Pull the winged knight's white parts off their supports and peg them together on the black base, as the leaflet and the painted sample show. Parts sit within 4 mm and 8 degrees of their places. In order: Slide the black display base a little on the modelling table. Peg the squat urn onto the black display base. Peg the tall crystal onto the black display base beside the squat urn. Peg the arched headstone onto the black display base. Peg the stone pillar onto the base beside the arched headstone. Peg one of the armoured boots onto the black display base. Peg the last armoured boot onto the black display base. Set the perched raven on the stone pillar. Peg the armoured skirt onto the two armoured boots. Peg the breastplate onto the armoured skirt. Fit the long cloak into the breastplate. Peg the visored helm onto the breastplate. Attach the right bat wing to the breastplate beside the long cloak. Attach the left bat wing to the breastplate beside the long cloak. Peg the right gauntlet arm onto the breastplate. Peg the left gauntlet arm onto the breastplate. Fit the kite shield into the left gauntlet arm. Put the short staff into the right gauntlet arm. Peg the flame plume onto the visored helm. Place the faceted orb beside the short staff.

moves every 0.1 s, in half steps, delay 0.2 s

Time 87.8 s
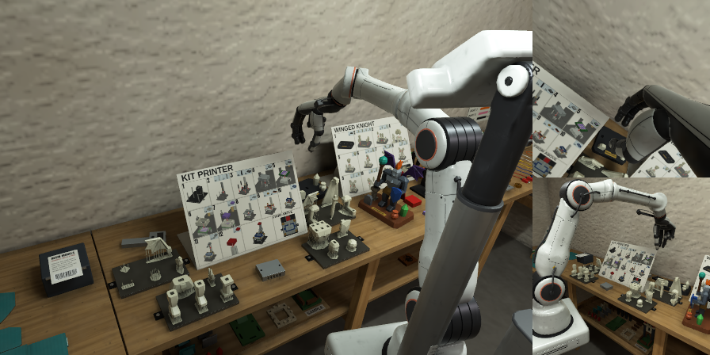C530 R542634542496600506445493583040t521536676i533597678m509597678r486557594l470556585e594569413

R475532401
R477532400498500501500
R475532401498502501500
R473532402
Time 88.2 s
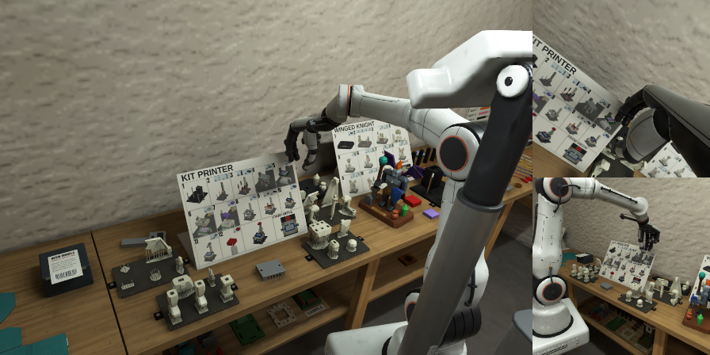C530 R535642518496600507446492584040t521536676i533597678m509597678r486557594l470556585e598565396

R469532403
R467532403497500499500
R465534409496502499500
R458536409
